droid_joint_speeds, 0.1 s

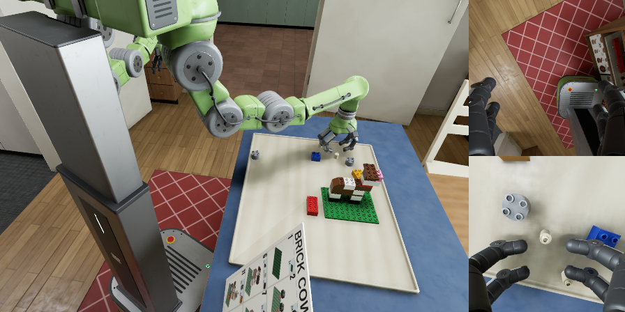R joints 30 22 44 33 137 123 -28, 548 -464 896, -1 0 -100, -71 70 1, 43, tips 19 -29 131, 18 29 130, -18 29 130, -18 -30 131. L joints 22 -11 90 33 122 146 -170, 490 358 997, 0 0 -100, 0 -100 0, 126, tips 18 74 147, 18 -74 147, -18 -74 147, -18 74 147. Torso joints 740. Base. Camera -371 -637 1580, 62 44 -65, 58 -81 1

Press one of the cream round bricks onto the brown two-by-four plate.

[0.00, 0.01, -0.01, -0.01, 0.00, -0.01, 0.01, 0.66, 0.000, 0.000, 0.000, 0.000, 0.000, 0.000, 0.000, 0.000, 0.000, 0.000, 0.000, 0.000, 0.00, 0.01, -0.01, 0.00, 0.00, 0.00, 0.00, 0.00, 0.000, 0.000, 0.000, 0.000, 0.000, 0.000, 0.000, 0.000, 0.000, 0.000, 0.000, 0.000, 0.000, 0.000, 0.000, 0.00]
